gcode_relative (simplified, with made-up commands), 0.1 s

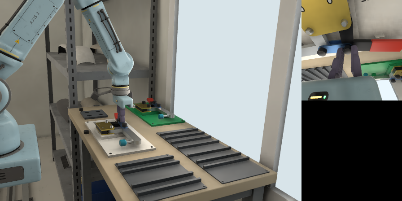R 473 37 45, 0 0 -100, -1 100 0, 17. Base. Camera 160 -897 352, 41 88 -24, 91 -42 3

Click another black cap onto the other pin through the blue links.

G91 G1 X0.0 Y0.0 Z-1.7 A0.0 B0.0 C0.0 S0.1
